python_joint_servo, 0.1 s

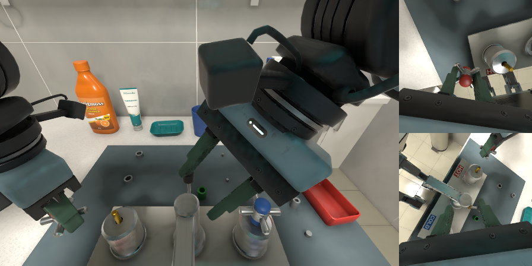R joints 146 34 -79 122 -61 68 -42, 347 -3 189, 1 52 -85, 71 60 37, 50. L joints 147 52 -86 131 -62 97 -125, 348 200 122, 0 0 -100, -45 -89 0, 31. Torso joints 353. Base. Camera 220 1 360, 82 0 -58, 0 -100 0
right.servo_j([2.544, 0.596, -1.374, 2.136, -1.060, 1.180, -0.730])
right.gripper.move(0.050)
left.servo_j([2.566, 0.910, -1.503, 2.291, -1.075, 1.696, -2.190])
left.gripper.move(0.031)
torso.move(0.353)
base.move(0.000, 0.000, 0.000)

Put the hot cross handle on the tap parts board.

right.servo_j([2.597, 0.598, -1.385, 2.105, -1.000, 1.335, -0.758])
left.servo_j([2.521, 1.002, -1.563, 2.358, -1.166, 1.664, -2.116])
left.gripper.move(0.022)
torso.move(0.351)
